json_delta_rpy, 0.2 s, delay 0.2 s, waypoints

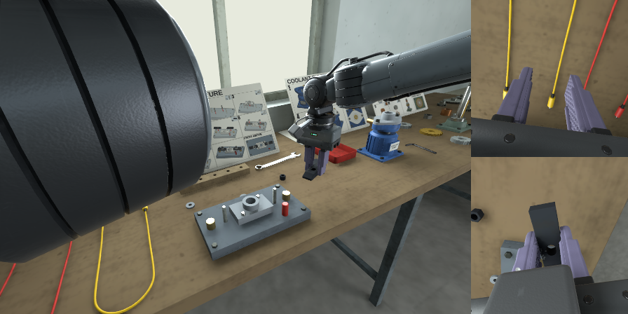R 189 -210 96, 0 -1 -100, -94 -35 1, 26. L 251 330 155, 0 0 -100, 0 100 0, 40. Base. Camera -206 190 414, 82 -34 -46, -42 -91 -7

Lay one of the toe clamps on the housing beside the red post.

{"right": {"position": {"x": 2.7, "y": 91.7, "z": 3.0}, "rotation": {"roll": 0.4, "pitch": -0.2, "yaw": -14.8}, "grip": 0.00}, "left": {"position": {"x": 0.3, "y": -0.2, "z": 0.4}, "rotation": {"roll": 0.0, "pitch": 0.1, "yaw": -0.2}}, "base": {"forward": 0.1, "left": 0.5, "turn_left": 0.0}}
